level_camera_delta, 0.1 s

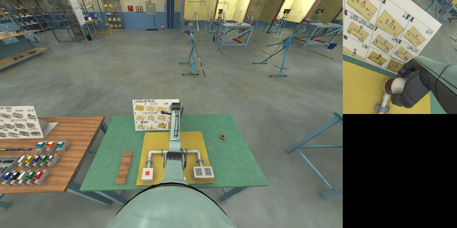R 21 767 614, -8 94 -32, 21 33 92, 48, tips 19 20 149, 30 86 150, 8 90 150, -13 52 67. Base. Head 0 45. Camera 891, 0 71 71, 100 0 0

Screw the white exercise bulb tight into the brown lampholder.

R500500498498538500485t501512498i499495499m500492498r500500500 B500500500
